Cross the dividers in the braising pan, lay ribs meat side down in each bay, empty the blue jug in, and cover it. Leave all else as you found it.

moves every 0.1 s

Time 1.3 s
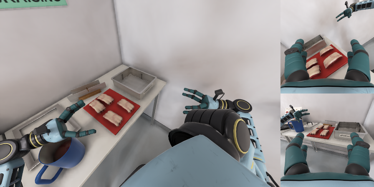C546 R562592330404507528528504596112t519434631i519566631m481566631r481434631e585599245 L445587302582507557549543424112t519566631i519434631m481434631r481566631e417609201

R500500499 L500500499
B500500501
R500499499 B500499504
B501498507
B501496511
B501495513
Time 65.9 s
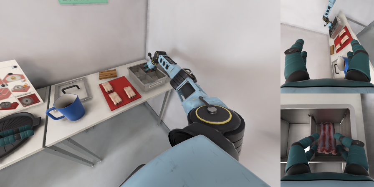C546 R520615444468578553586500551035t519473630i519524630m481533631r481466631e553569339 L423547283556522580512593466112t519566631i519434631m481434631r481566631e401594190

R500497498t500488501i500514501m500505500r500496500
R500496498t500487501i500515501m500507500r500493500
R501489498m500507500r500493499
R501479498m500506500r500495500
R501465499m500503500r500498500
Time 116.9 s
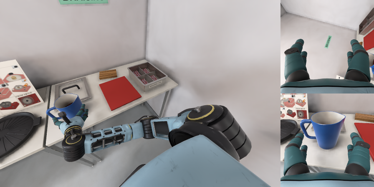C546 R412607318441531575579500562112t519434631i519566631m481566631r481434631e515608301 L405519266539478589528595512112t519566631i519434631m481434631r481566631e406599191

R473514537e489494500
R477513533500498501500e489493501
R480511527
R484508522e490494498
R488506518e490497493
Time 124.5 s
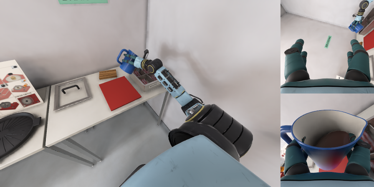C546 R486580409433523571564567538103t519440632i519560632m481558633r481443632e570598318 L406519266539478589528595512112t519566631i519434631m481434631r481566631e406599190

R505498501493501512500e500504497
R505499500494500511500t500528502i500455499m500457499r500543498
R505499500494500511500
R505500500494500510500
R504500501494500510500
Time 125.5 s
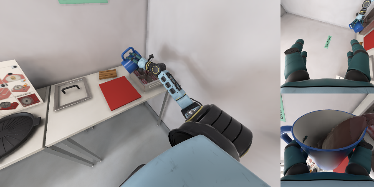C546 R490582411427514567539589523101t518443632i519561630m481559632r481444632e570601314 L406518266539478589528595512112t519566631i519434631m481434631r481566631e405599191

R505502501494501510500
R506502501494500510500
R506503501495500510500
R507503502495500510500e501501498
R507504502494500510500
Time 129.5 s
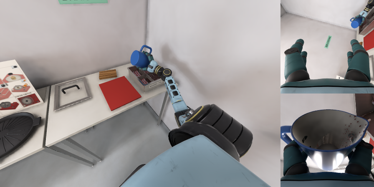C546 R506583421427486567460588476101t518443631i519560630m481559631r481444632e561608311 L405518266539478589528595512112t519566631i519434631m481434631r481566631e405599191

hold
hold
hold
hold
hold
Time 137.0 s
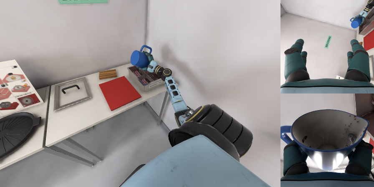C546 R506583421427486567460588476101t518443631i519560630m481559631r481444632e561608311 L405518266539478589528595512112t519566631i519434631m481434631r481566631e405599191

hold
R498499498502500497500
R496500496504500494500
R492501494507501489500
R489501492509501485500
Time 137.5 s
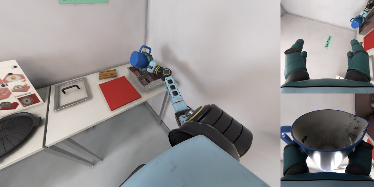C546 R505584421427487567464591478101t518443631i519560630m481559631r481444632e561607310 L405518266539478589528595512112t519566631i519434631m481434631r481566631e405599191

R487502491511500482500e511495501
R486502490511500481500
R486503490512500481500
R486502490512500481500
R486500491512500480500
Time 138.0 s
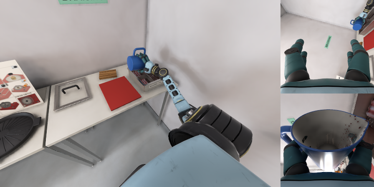C546 R499586417425497566493600496101t518443631i519560630m481559631r481444632e566606311 L405519266539478589528595512112t519566631i519434631m481434631r481566631e405599191

R486498490511500480500
R487495491511500480500
R488493491512500481500
R489491491512500481500
R489490491512500481500
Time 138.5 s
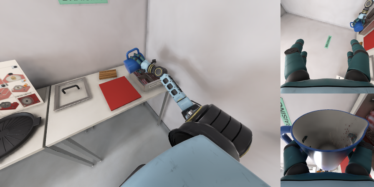C546 R493585414426508567523596513101t518443631i519560630m481559631r481444632e570602313 L405519266539478589528595512112t519566631i519434631m481434631r481566631e405599191

R488489491512499481500
R486489489512499481500
R483490486512499481500
R478491482512498481500
R469493475512497482500
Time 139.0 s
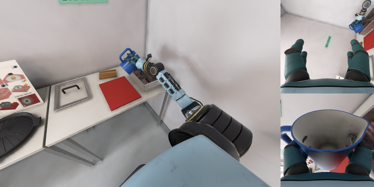C546 R486581409429517569550581530101t518443631i519560630m481559631r481444632e570600316 L405519266539478589528595512112t519566631i519434631m481434631r481566631e405599191

R461496467512495484500e487504503
R454498461512494487500e483507501
R451500457511493488500e479509500
R450501456511493489500e475510500
R449502456510493490500e473509500
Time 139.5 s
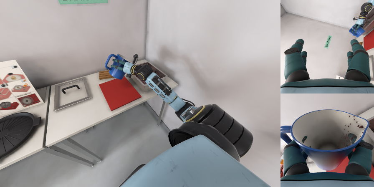C546 R469581395429521567562564546101t518443631i519560630m481559631r481444632e562603316 L406519266539478589528595512112t519566631i519434631m481434631r481566631e405599191

R449501456510493490500e471508500
R449501456510493490500e468506501
R450501456510493490500e467505500
R450502456510493490500e465503500
R450501456509492490500
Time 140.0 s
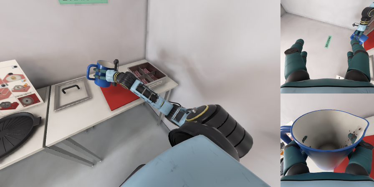C546 R444583375426523563566542562101t518443631i519560630m481559631r481444632e548606316 L406519266539478589528595512112t519566631i519434631m481434631r481566631e406599191

R450502456509492489500
R450501456510492489500
R450501456510493490500e459496498
R450501456510493490500i500453499m500455498r500544497e459493497
R451502456509493490500e458491496
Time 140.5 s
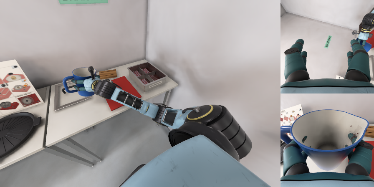C546 R422584356424527559564521573101t518443631i519560630m481559631r481444632e531605315 L406519266539478589528595512112t519566631i519434631m481434631r481566631e406599191

R451502456509493489500e457489494
R452505458509493490500e459488492
R460516465508494491500
R470529473506495494500
R484542484503496496500
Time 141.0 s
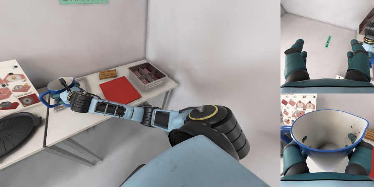C546 R402589340423530556559502580101t518443631i519560630m481559631r481444632e516602311 L406519266539477589528595512112t519566631i519434631m481434631r481566631e406599191

R494549493e505511489
R501549498500499500500e509511491
R503543500e508509493
R503532500
R502523499
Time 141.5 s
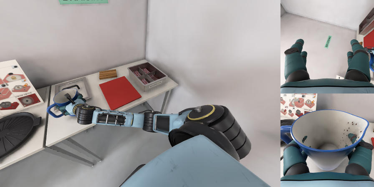C546 R400609338423530555558500581101t518443631i519560630m481559631r481444632e518607306 L406519266539478589528595512112t519566631i519434631m481434631r481566631e406599191

R502516500
R502513500
R502508500
hold
hold
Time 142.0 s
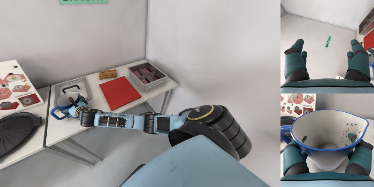C546 R400614338422530555558500582101t518443631i519560630m481559631r481444632e519608305 L406519266539478589528595512112t519566631i519434631m481434631r481566631e406599191

hold
hold
hold
R502502499t500521502i500465502m500466501r500534500
R503502499t500507501i500488502m500489502r500511502
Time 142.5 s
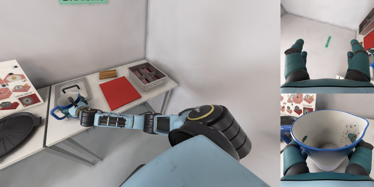C546 R400614338422531555558500582101t518443631i519560630m481559631r481444632e519608305 L406519266539478589528595512112t519566631i519434631m481434631r481566631e406599191

Rt500499500i500501500m500501500r500499500
R504501498t500497500i500503500m500503500r500497500
R510498494t500496500i500504500m500504500r500495500
R517494489500500500500t500493500i500505501m500506500r500492500
R527490482i500503501m500504500r500494500e520508500
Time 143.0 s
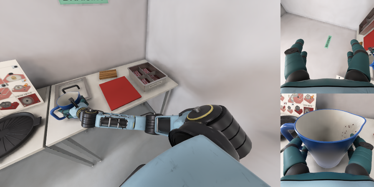C546 R403613336422531555558500582112t518436631i519566630m481564631r481437631e521609305 L406519266539478589528595512112t519566631i519434631m481434631r481566631e406599191

R535487477t500497500i500501501e526510499
R540485473t500500501i500499501e529510498
R542483471e529510496
R542480471e528508495
R541476472e524506496
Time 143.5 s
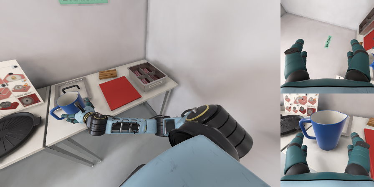C546 R419607325422531555558500582112t518433631i519566631m481566631r481434631e534613304 L405518266539478589528595512112t519566631i519434631m481434631r481566631e406599191

R534466482502500500500e516501501
R526458495506500500500e507496509
R512457516512499501500e502490519
R501461534517498502500e502485527
R493465546521497503500e503482530
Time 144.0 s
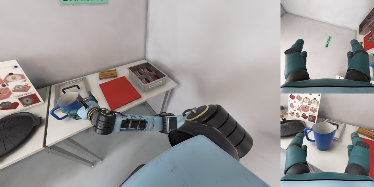C546 R427591325421524557557491582112t518433631i519566631m481566631r481434631e538611309 L405519266539477589528595512112t519566631i519434631m481434631r481566631e406599192

R491467551522497504500e504480530
R491468552522497504500e505479528
R491468552522497504500e504479526
R491469551522497503500e503479524
R491469551522497503500e501480522
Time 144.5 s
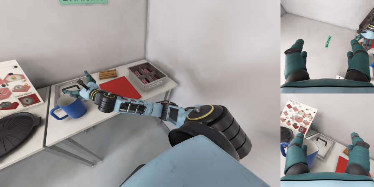C546 R423578345418503558554470578112t518434631i519566631m481566631r481434631e540602321 L405519266539478589528595512112t519566631i519434631m481434631r481566631e406599191

R491470549522497503500e498481519
R492473546520497503500e496484515
R494478537516497503500e495488510
R497484527512498502500
R499491515
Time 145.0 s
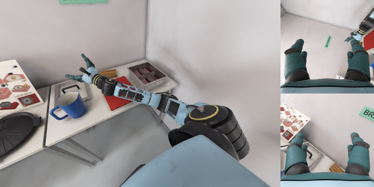C546 R419565366416482552553449568112t518434631i519566631m481566631r481434631e538595327 L406518266539478589528595512112t519566631i519434631m481434631r481566631e406599191

hold
hold
hold
hold
hold
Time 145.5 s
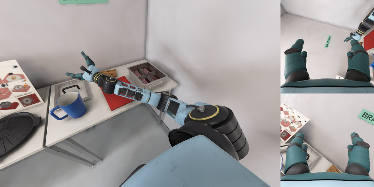C546 R418564367416481551553448567112t518434631i519566631m481566631r481434631e538595327 L406518266539478589528595512112t519566631i519434631m481434631r481566631e406599191

R502500500
R502500501
R502500501
hold
hold
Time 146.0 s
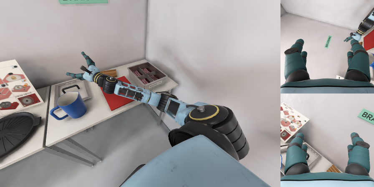C546 R419565368416481551553448567112t518434631i519566631m481566631r481434631e538595327 L406518266539478589528595512112t519566631i519434631m481434631r481566631e406599191

hold
B506503500
B516511501
B528520502
B538527502
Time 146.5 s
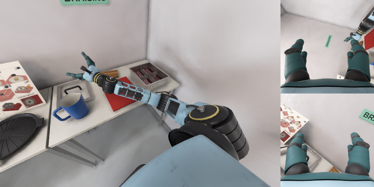C546 R418564368416480551553448567112t518434631i519566631m481566631r481434631e535595327 L405518266539478589527596512112t519566631i519434631m481434631r481566631e403599191

B545531502
B547532502
B545531502
B539527502
B529520502
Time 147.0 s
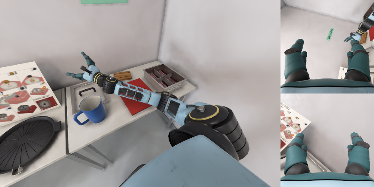C546 R419565368416481551552448567112t518434631i519566631m481566631r481434631e539595327 L406519266539478589528595512112t519566631i519434631m481434631r481566631e407599191

B517511501
hold
hold
hold
hold
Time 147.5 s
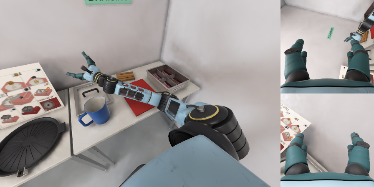C546 R419564368416480551553448567112t518434631i519566631m481566631r481434631e537595327 L406518266540478589527595512112t519566631i519434631m481434631r481566631e405599191

hold
hold
hold
hold
hold
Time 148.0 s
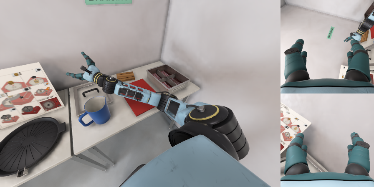C546 R419565368416481551553448567112t518434631i519566631m481566631r481434631e538595327 L406518266539478589528595512112t519566631i519434631m481434631r481566631e406599191

hold
hold
R501501499500500497500t500510500i500490500m500490500r500510500
R501503498500500493500t500512500i500488500m500487500r500512500
R501506498499500487500t500510499i500489500m500488500r500511500
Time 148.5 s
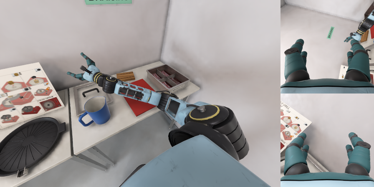C546 R419565368416482551552447567106t518439632i519561632m481561631r481439632e539594328 L406519266539478589528595512112t519566631i519434631m481434631r481566631e406599191

R500509497499500482500t500509499i500490499m500489499r500510499
R500512497499500479500t500511500i500489500m500489500r500510500
R500514497499500477500t500512500i500489500m500488500r500511500
R500513497498500476500t500512500i500488500m500488500r500511500
R500513497498500476500t500511500i500489500m500488500r500511500
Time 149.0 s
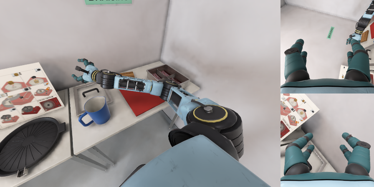C546 R418571367415510551533434568068t518459631i519543631m481542631r481457631e540580336 L406518266539478589528595512112t519566631i519434631m481434631r481566631e406599191

R500513497498500475500t500512500i500489500m500488500r500511500
R499513496498500476500t500512500i500488500m500488500r500511500
R499513496498500476500t500505500i500489500m500495500r500511500e483474506
R499513496498500476500t500504500i500495500m500495500r500505500
R498513496498500476500m500499500
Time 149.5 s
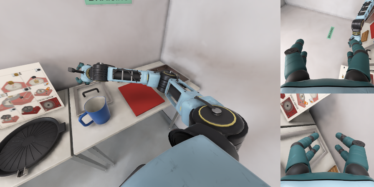C546 R417578366424540551508428569040t518472631i519528631m481529631r481471632e535569340 L406518266539478589528595512112t519566631i519434631m481434631r481566631e406599191

R498513497498500476500t500506499i500494499m500493499r500506499
R498513496498500476500t500501500i500499500m500499500r500502500
R499513496499500476500i500499500m500499500r500502500
R499514496499500476500
R498515497499500476500
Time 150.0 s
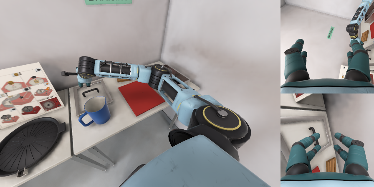C546 R417584364441563550485431570035t518474631i519526631m481526631r481474631e523562338 L406519266539478589528595512112t519566631i519434631m481434631r481566631e406599191

R497518498498500476500
R496523499498500477500
R495532502499500479500
R495539505499501483500
R496538507500501489500
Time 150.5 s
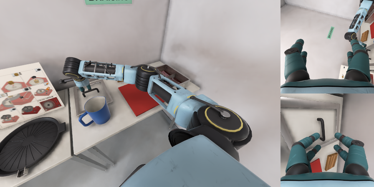C546 R415597365468582549461442572036t518474631i519526631m481526631r481474631e509560332 L406519266539478589528595512112t519566631i519434631m481434631r481566631e406599191

R497531506
R499518504
R501508502
hold
hold
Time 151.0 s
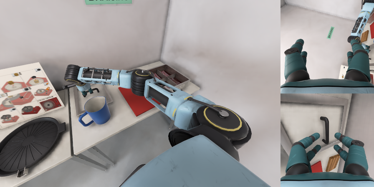C546 R414605367473583549459444572036t518474631i519526631m481526631r481474631e505562329 L406519266539478589528595512112t519566631i519434631m481434631r481566631e406599191

hold
R499505504
R497513508500499500500
R495521514
R494526516499499500500
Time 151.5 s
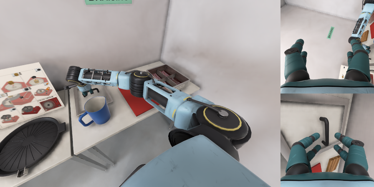C546 R413608368472583549459444572036t518474631i519526631m481526631r481474631e503564328 L406519266539478589528595512112t519566631i519434631m481434631r481566631e406599191

R494525516
R495522513
R496517511
R497514508
R499508505
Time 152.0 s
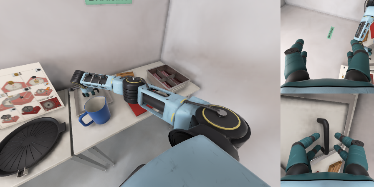C546 R410618375472584548458445572036t518474631i519526631m481526631r481474631e496565321 L406519266539478589528595512112t519566631i519434631m481434631r481566631e406599191

hold
hold
hold
hold
hold
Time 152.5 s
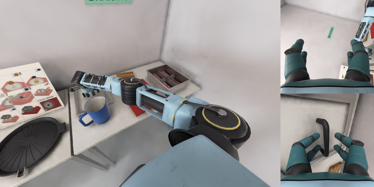C546 R409620376472583548458445572036t518474631i519526631m481526631r481474631e495566320 L406519266539478589528595512112t519566631i519434631m481434631r481566631e406599191

R503499499
hold
hold
hold
Rt500506500i500494500m500495500r500506500
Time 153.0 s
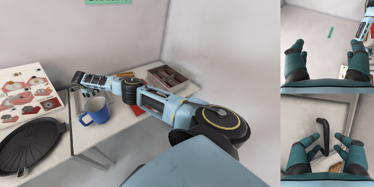C546 R409620376472583548458445572036t518474631i519526631m481526631r481474631e496566320 L406519266539478589528595512112t519566631i519434631m481434631r481566631e406599191

hold
Rt500506500m500495500r500506500
Rt500506500i500494500m500495500r500506500
Rt500506500i500495500m500495500r500506500
Rt500506500i500494500m500495500r500506500
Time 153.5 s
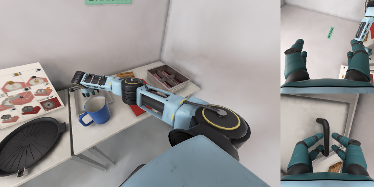C546 R409620376472583548458445572018t518484631i519518631m481519631r481483631e496566320 L406519266539478589528595512112t519566631i519434631m481434631r481566631e406599191

Rt500506500i500494500m500495500r500506500
Rt500501500i500494500m500495500r500506500
Rm500495500r500500499
Rt500503499i500498499m500499500r500503499
Rt500511496i500487494m500489495r500515494
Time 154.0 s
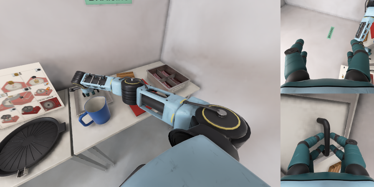C546 R410620376472583548458445572010t518486632i519513632m481513631r481486632e496566320 L406519266539478589528595512112t519566631i519434631m481434631r481566631e406599191

Rt500518492i500478489m500480490r500525488
Rt500518491i500476487m500478488r500526486
Rt500515493i500479489m500481490r500522489
R503497498t500513494i500481490m500483491r500520490
Ri500482491m500484492r500519491
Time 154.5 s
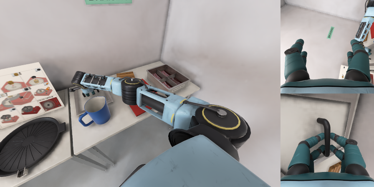C546 R410620376472583548458445572006t518489631i519511631m481512630r481489631e496566320 L406519266539478589528595512112t519566631i519434631m481434631r481566631e406599191

Rt500512495m500484493
Rr500518492
hold
Ri500483492m500485493
R503496499t500512495r500517492
